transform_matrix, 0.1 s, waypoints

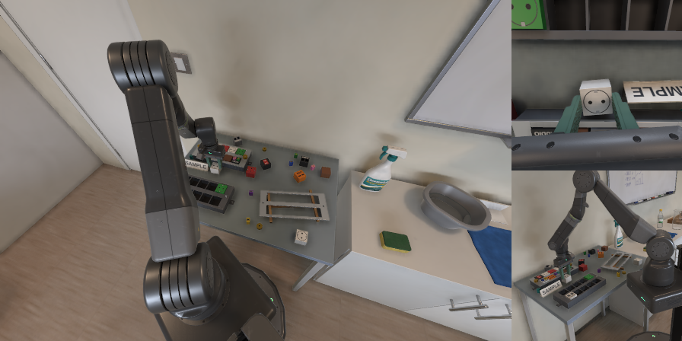R 468 -332 51, 0 0 -100, 83 56 0, 41. Base. Head -43 50. Camera -112 -55 737, 47 -44 -77, -69 -73 0
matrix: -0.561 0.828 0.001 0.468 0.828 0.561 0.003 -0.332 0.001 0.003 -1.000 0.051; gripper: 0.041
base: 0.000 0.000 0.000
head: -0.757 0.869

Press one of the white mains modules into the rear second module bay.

matrix: -0.557 0.831 0.001 0.468 0.831 0.557 -0.003 -0.328 -0.003 -0.001 -1.000 0.081; gripper: 0.030
base: 0.001 0.000 0.000
head: -0.743 0.867
